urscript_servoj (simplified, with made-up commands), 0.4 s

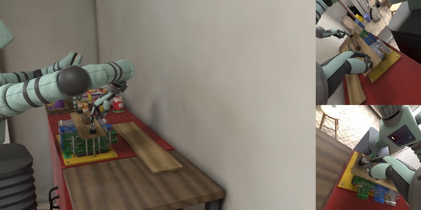R joints 104 79 -87 99 -87 119 31, 424 -282 143, 12 -8 -99, -85 51 -14, 0, tips 27 65 80, 24 88 103, 5 34 54. L joints 81 48 -45 105 136 -105 5, 432 58 145, 3 14 -99, 20 97 14, 0, tips 27 -65 80, 27 -86 104, 5 -34 54. Torso joints 222. Base. Camera -55 -1397 506, 52 82 -25, 84 -54 -2
right: servoj([1.8074, 1.3874, -1.5200, 1.7213, -1.5124, 2.0789, 0.5369])
right: rq_move(255)
right: set_thumb([0.027, 0.065, 0.080])
right: set_index([0.024, 0.088, 0.103])
right: set_middle([0.005, 0.034, 0.054])
left: servoj([1.4180, 0.8313, -0.7864, 1.8241, 2.3792, -1.8270, 0.0878])
left: rq_move(255)
left: set_thumb([0.027, -0.065, 0.080])
left: set_index([0.027, -0.086, 0.104])
left: set_middle([0.005, -0.034, 0.054])
set_torso([0.222])
set_base([0.000, 0.000, 0.0000])

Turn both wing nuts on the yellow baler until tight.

right: servoj([1.8757, 1.4118, -1.5193, 1.6977, -1.5384, 2.1860, 0.4744])
right: rq_move(253)
right: set_index([0.021, 0.060, 0.105])
left: servoj([1.4919, 0.8564, -0.7783, 1.7961, 2.4727, -1.8697, 0.1058])
left: set_thumb([0.028, -0.066, 0.080])
left: set_index([0.024, -0.068, 0.106])
left: set_middle([0.004, -0.034, 0.054])
